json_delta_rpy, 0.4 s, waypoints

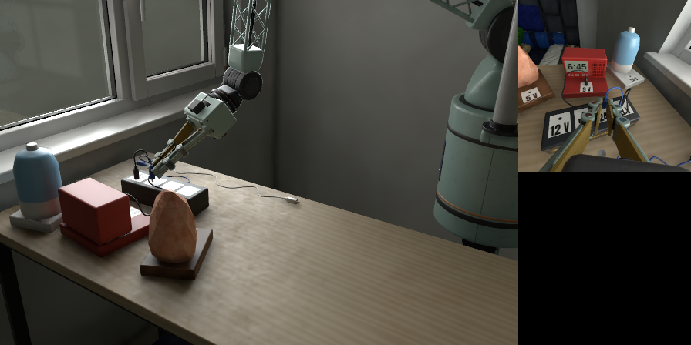R 760 511 99, 28 76 -58, 94 -34 0, 12. Base. Camera -177 1412 643, 51 -76 -40, -83 -56 1

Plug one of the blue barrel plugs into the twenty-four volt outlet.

{"arm": {"position": {"x": -0.6, "y": 0.8, "z": -1.8}, "rotation": {"roll": 0.1, "pitch": -0.1, "yaw": -0.1}, "grip": 0.04}, "base": {"forward": -0.1, "left": 0.1, "turn_left": 0.0}}
